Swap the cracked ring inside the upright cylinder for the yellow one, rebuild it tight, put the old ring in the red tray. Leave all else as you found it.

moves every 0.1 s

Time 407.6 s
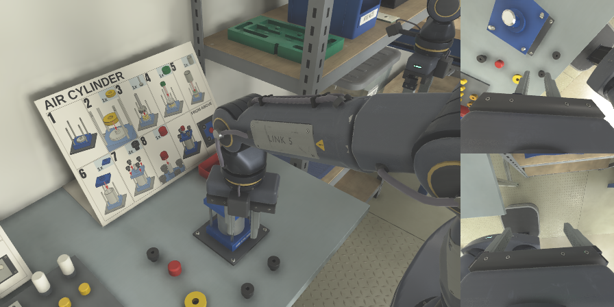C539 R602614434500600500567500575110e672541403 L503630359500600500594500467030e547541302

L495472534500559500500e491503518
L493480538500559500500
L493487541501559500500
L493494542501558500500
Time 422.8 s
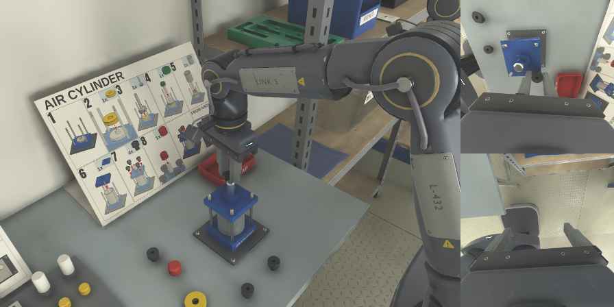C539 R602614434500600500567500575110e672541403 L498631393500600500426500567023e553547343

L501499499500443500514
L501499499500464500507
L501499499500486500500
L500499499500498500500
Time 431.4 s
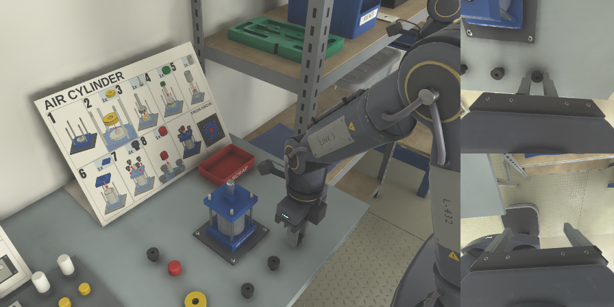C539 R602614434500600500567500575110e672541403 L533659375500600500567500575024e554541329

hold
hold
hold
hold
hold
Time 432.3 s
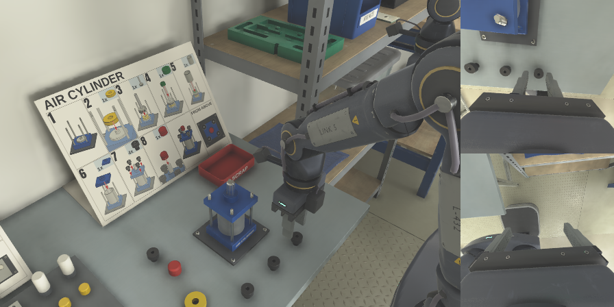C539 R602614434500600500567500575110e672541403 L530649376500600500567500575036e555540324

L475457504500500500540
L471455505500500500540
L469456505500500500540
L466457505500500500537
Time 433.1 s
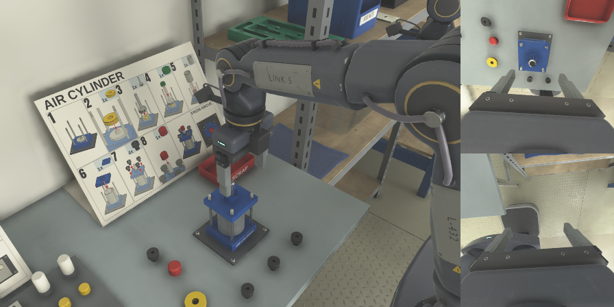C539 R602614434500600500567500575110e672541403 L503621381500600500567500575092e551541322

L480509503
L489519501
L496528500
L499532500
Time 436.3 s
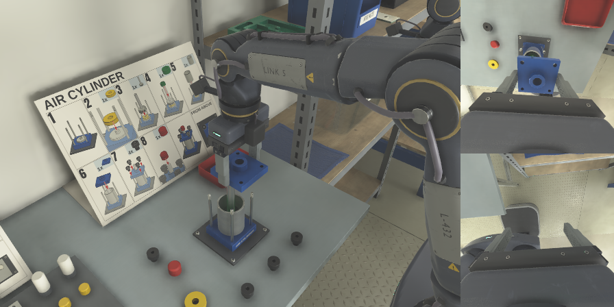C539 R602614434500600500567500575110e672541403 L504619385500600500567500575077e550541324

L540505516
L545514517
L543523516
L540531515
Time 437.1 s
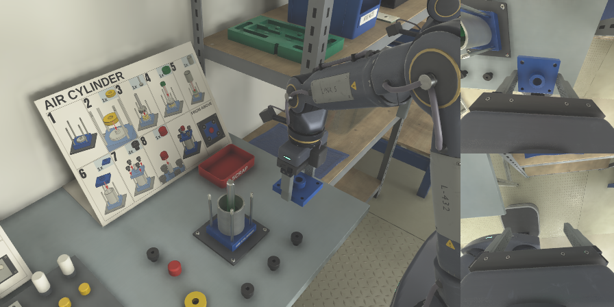C539 R602614434500600500567500575110e672541403 L536645397500600500567500575077e558542335

L525537510
L519534506
L511530503
L504522501
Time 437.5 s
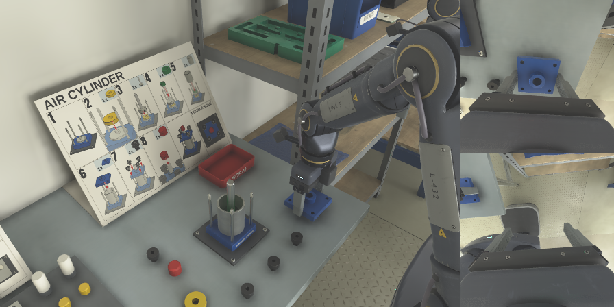C539 R602614434500600500567500575110e672541403 L543659400500600500567500575077e559546345

L501515499
L500507499
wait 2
L500499499500500500515
hold
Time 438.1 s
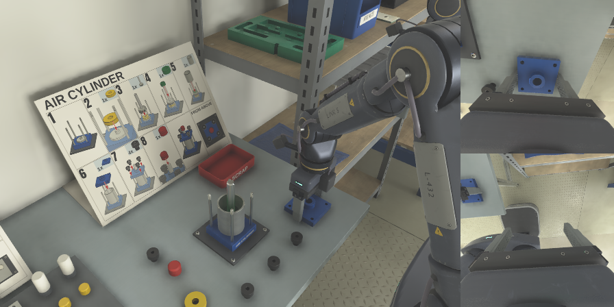C539 R602614434500600500567500575110e672541403 L543662400500600500567500575077e559547348

hold
hold
hold
hold
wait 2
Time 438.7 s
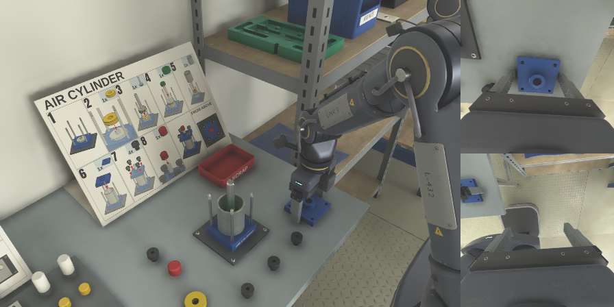C539 R602614434500600500567500575110e672541403 L543662400500600500567500575092e559547348

L500489499
L499478498
L494467496
L487460493500500500478
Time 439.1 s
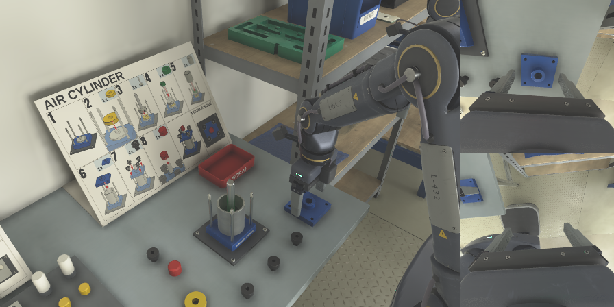C539 R602614434500600500567500575110e672541403 L542654400500600500567500575092e559544342

L478455490
L471455487
L467456486
L466458485
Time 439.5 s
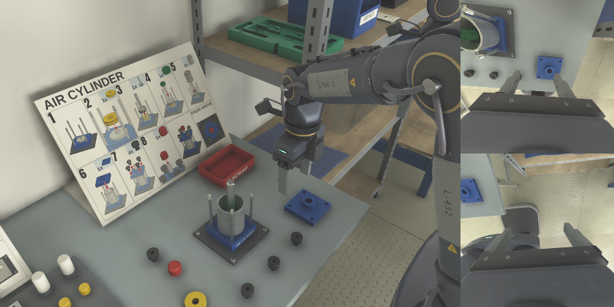C539 R602614434500600500567500575110e672541403 L530635395500600500567499575070e557541331

L461462483
L457470481
L454480480
L454488481
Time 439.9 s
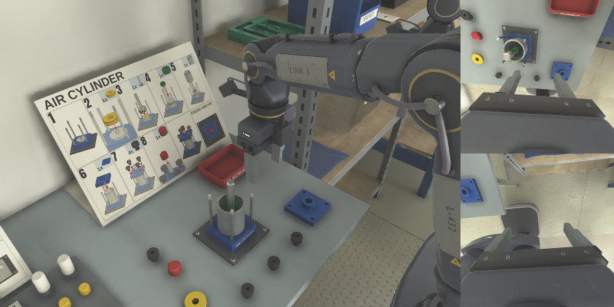C539 R602614434500600500567500575110e672541403 L512622388501600500567499575070e552540324

L461499484500500501500
L470507487
L482518492e494505508
L492528496
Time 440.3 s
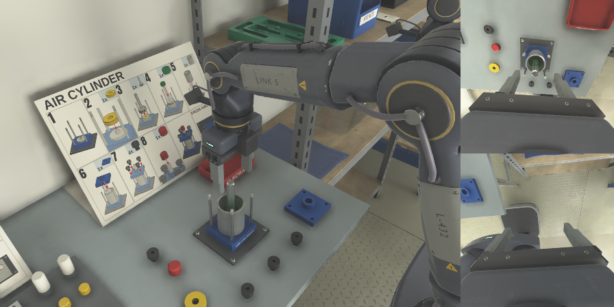C539 R602614434500600500567500575110e672541403 L499625383500600500567500575070e548543326

L498536498
L500537499
L501531500
L501522499
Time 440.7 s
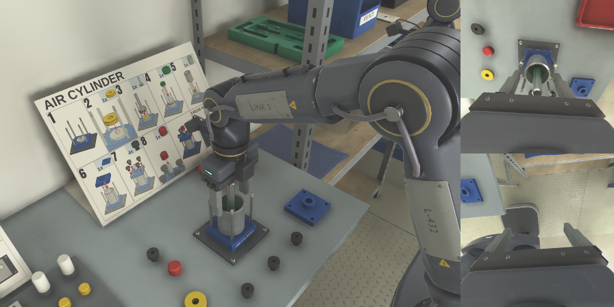C539 R602614434500600500567500575110e672541403 L498640383500600500567500575070e545545331

L501511499
hold
hold
L500499499500500500460
L500499499500500500460
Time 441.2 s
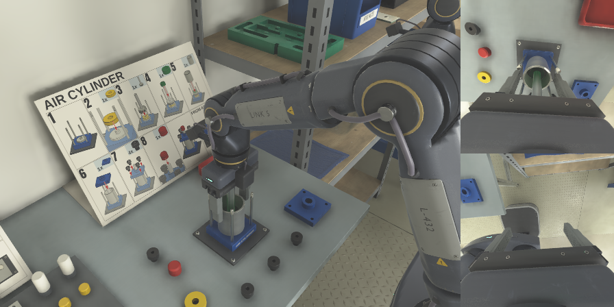C539 R602614434500600500567500575110e672541403 L498643382500600500567500575070e544546332

L500499499500500500460
hold
L501499499500500500460
L501499500500500500490
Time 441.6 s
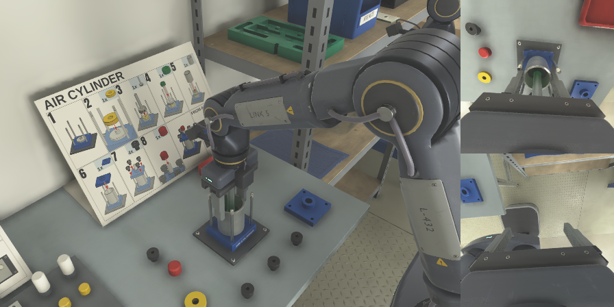C539 R602614434500600500567500575110e672541403 L498643382500600500567500575056e544546332

L501499500500500500490
L500499499500500500490
hold
hold
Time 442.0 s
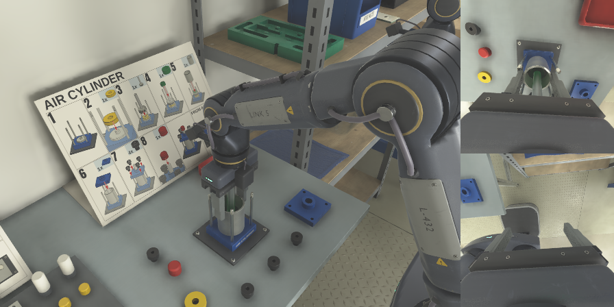C539 R602614434500600500567500575110e672541403 L498643382500600500567500575056e544546332

hold
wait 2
L501490500
L501481500
L501474499
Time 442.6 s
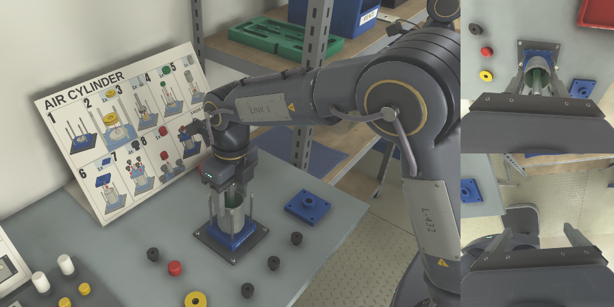C539 R602614434500600500567500575110e672541403 L498639383500600500567500575056e545545330

L501470499
L501462499
L501455499
L500453499
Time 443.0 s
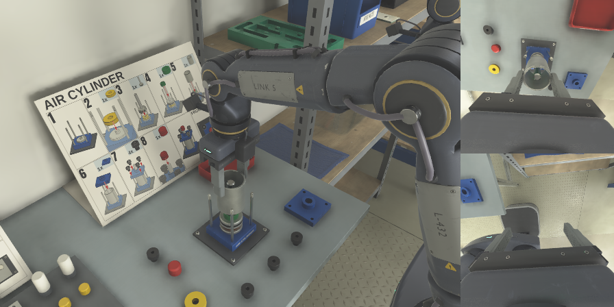C539 R602614434500600500567500575110e672541403 L498624382500600500567500575056e548543326

L499454499
L494465499
L486476500
L474490500
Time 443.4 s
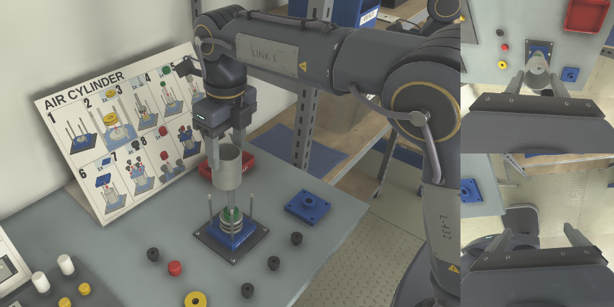C539 R602614434500600500567500575110e672541403 L495609382500600500567500575056e548542325

L464500500
L459513500
L459524500
L464536500
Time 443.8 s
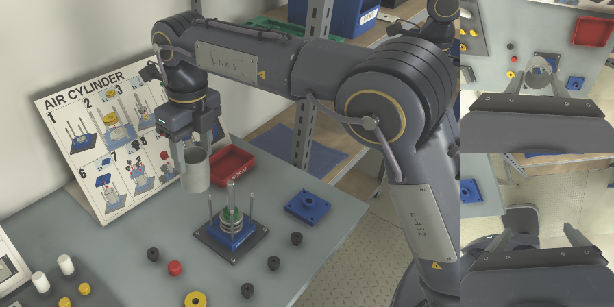C539 R602614434500600500567500575110e672541403 L479613383500600500567500575056e539549333

L471544500
L477550500
L481552499
L487549500
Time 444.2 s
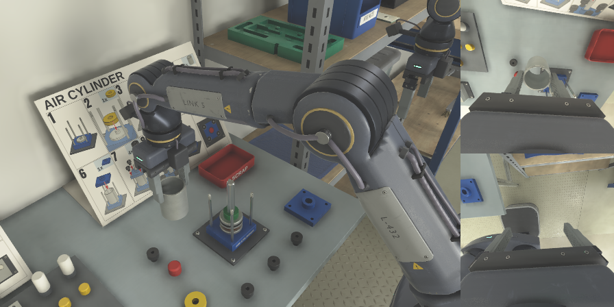C539 R602614434500600500567500575110e672541403 L468634383500600500567500575056e530558338

L491543500e489515511
L496532499e493511509
L499520499
L501509499
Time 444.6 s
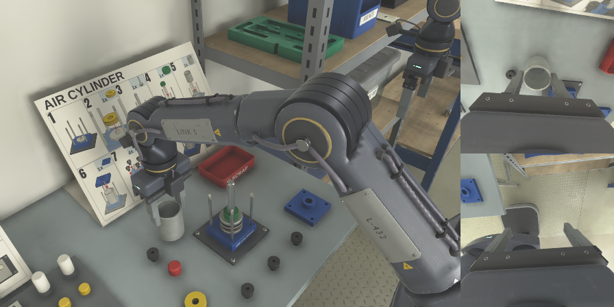C539 R602614434500600500567500575110e672541403 L466649383500600500567500575056e526562342

hold
hold
L501499500500500500515
L501499500500500500514
hold
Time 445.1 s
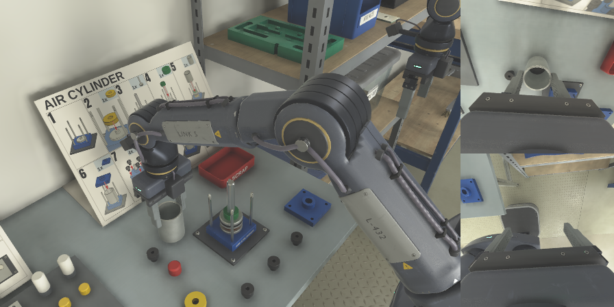C539 R602614434500600500567500575110e672541403 L466649383500600500567500575060e526562342

hold
hold
hold
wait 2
L501491499
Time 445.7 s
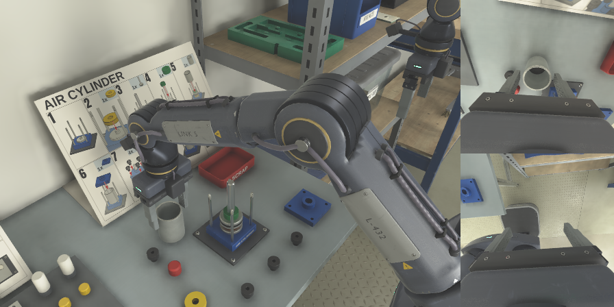C539 R602614434500600500567500575110e672541403 L466649383500600500567500575070e526563342

L503482499
L509472499
L517466499500500500462
L525463499
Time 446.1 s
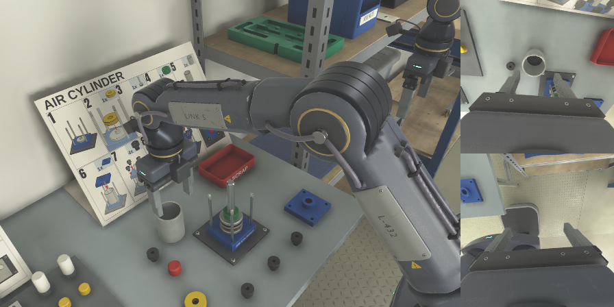C539 R602614434500600500567500575110e672541403 L470637383500600500567500575070e530558339

L532463499
L537466498
L540469499
L541477498
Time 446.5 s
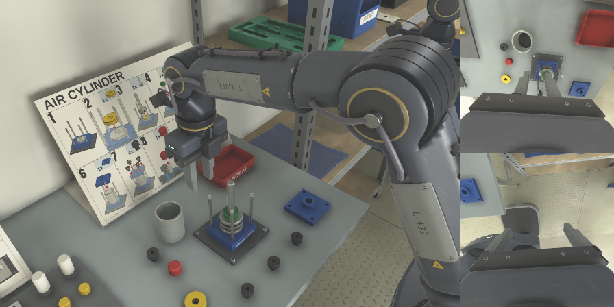C539 R602614434500600500567500575110e672541403 L486624383500600500567500575032e541548332

L541484498
L533491498
L523496499
L511499499
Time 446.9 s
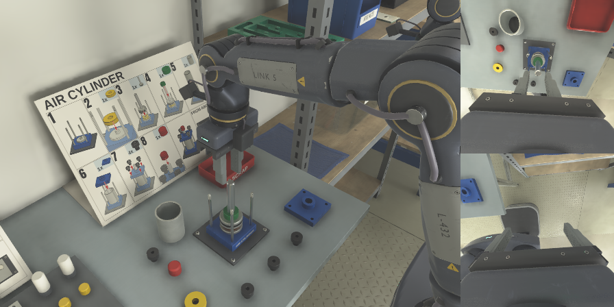C539 R602614434500600500567500575110e672541403 L498621382500600500567500575032e548542325

hold
hold
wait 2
L501505500
L501511499
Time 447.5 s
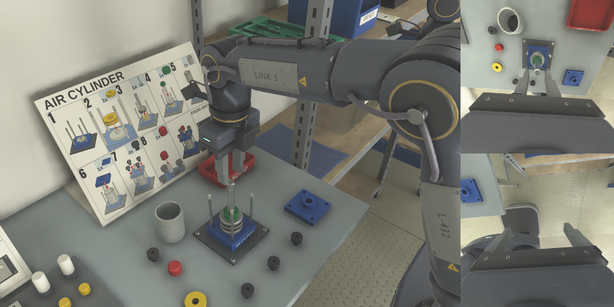C539 R602614434500600500567500575110e672541403 L498621382500600500567500575032e548542325

L501516499
L500518499
L500516499
L501512499
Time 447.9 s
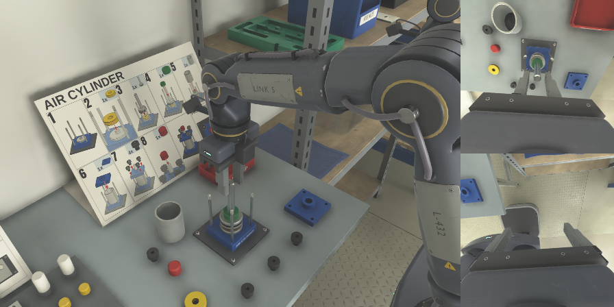C539 R602614434500600500567500575110e672541403 L498629382500600500567500575032e547543327

L501506499
L501502499
hold
L501499499501500500468
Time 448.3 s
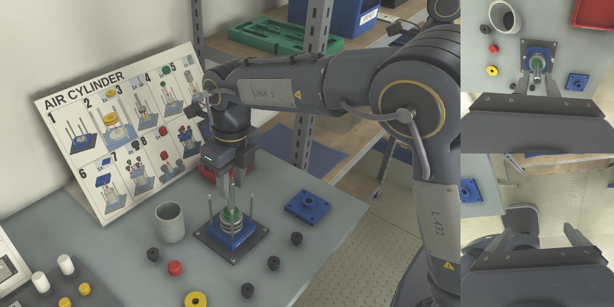C539 R602614434500600500567500575110e672541403 L499630382500600500567500575032e547543327

hold
L500499499500500500500
hold
hold
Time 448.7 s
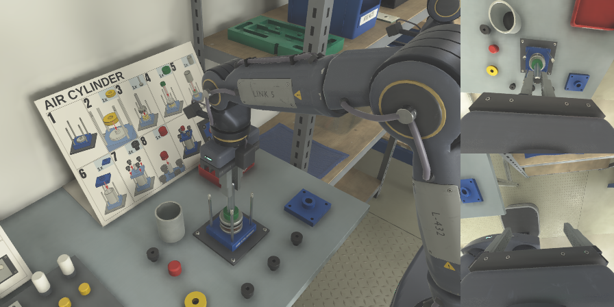C539 R602614434500600500567500575110e672541403 L498630382500600500567500575015e547543327

hold
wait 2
L501489500
L501477500
L501463500
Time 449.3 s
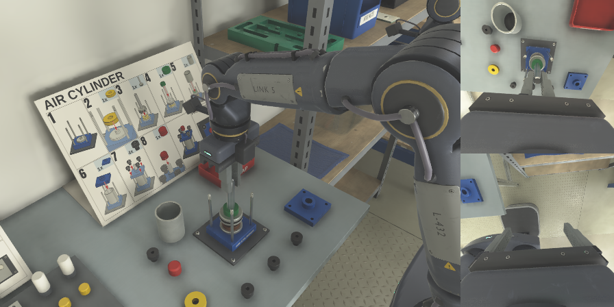C539 R602614434500600500567500575110e672541403 L499626382500600500567500575015e548543326

L500456499
L499457500
L497466502
L491477510
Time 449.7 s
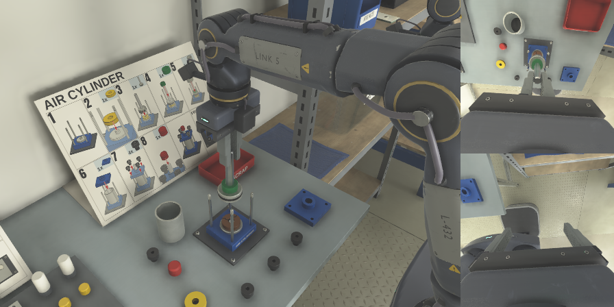C539 R602614434500600500567500575110e672541403 L498610383500600500567500575015e549542324

L483489517
L475500524
L472509527
L474522525
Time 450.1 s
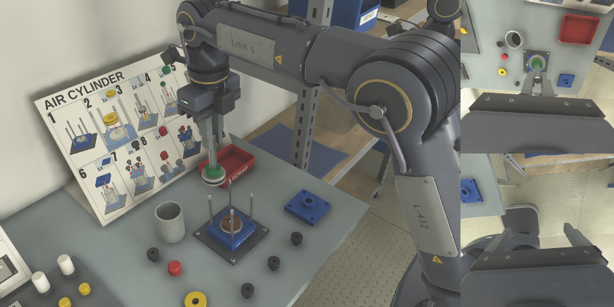C539 R602614434500600500567500575110e672541403 L488609392501600500567500575015e542548336

L479533520e485521527
L482543517
L485547514
L488547510
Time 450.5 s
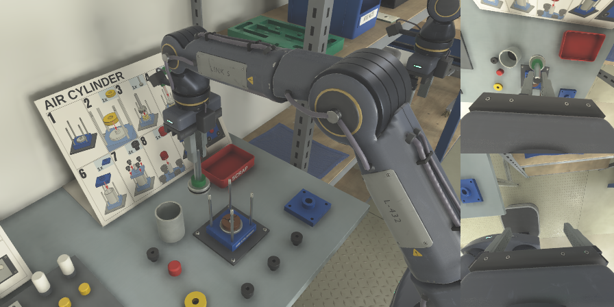C539 R602614434500600500567500575110e672541403 L480626400500600500567500575015e536557346

L492541507
L497530503
L500519500
L501508499
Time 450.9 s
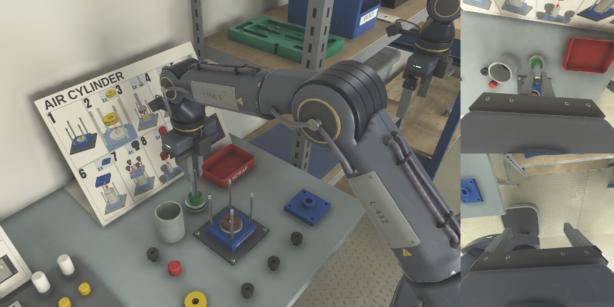C539 R602614434500600500567500575110e672541403 L478640403500600500567500575015e533562350

hold
hold
L501499499500500500517
hold
hold
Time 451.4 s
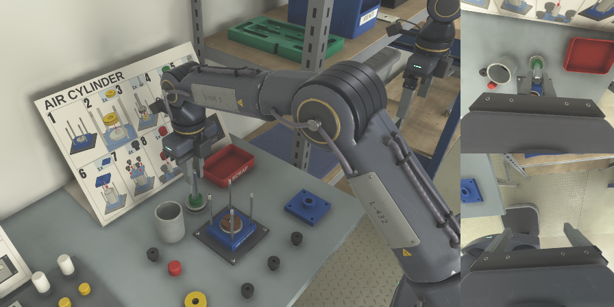C539 R602614434500600500567500575110e672541403 L478641403500600500567500575026e533562350

hold
hold
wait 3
L501490499
L502481498
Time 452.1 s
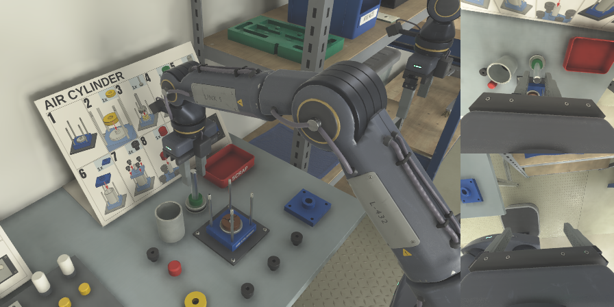C539 R602614434500600500567500575110e672541403 L478640402500600500567500575032e533562350

L507475493
L514476486500500500520
L522482478
L529489471
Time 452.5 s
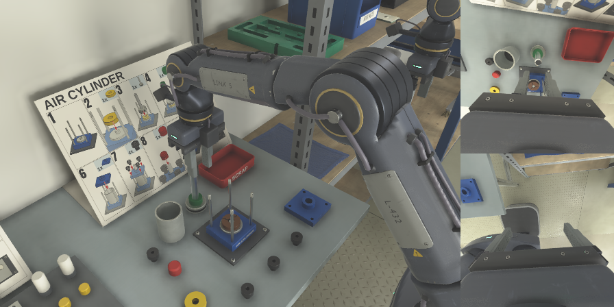C539 R602614434500600500567500575110e672541403 L483630397500600500567500575033e538554343

L531495468
L531499469
L526506474
L520514481
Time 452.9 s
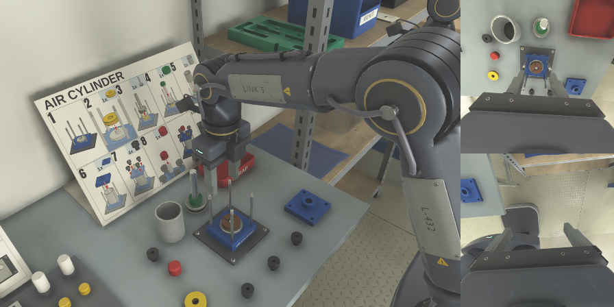C539 R602614434500600500567500575110e672541403 L496630385500600501567500575052e545545330

L511524489
L504530496
L501529499
L501523499
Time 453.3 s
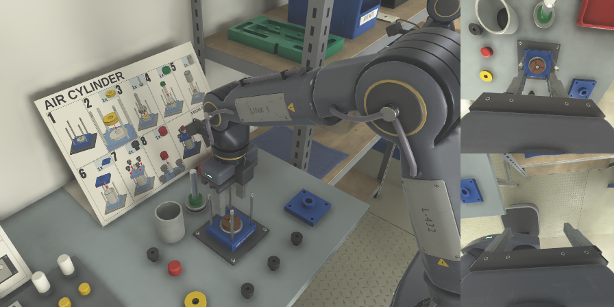C539 R602614434500600500567500575110e672541403 L498642383500600500567500575052e544546331

L501513499
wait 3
L500499499
hold
hold
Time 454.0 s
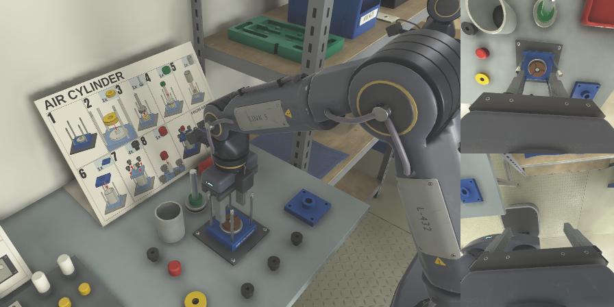C539 R602614434500600500567500575110e672541403 L498645382500600500567500575052e544546332

hold
L501504499
L501510499e500503507
L500515500
L500515500
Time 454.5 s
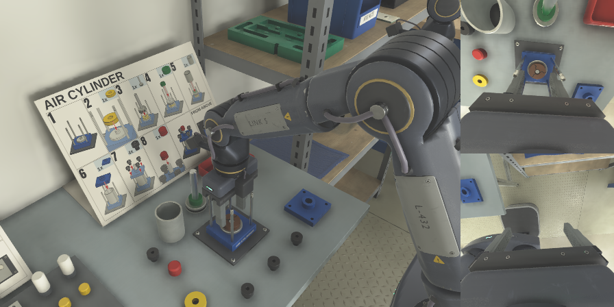C539 R602614434500600500567500575110e672541403 L498649383500600500567500574052e543547335

L500514499
L501511499
L501507500
hold
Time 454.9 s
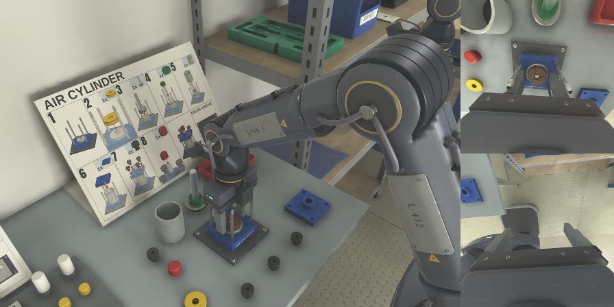C539 R602614434500600500567500575110e672541403 L498654383500600500567500575052e542549337

hold
L500499499500500500460
L500499499500500500460
L500499499500500500460
hold
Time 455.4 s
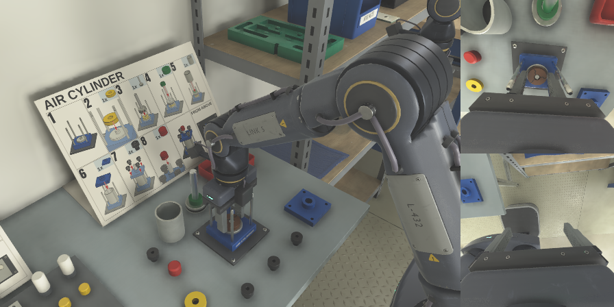C539 R602614434500600500567500575110e672541403 L498654383500600500567500575039e542549337

L501499499500500500460
L501500499500500500490
L501500499500500500490
L500499499500500500490
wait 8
L501490499
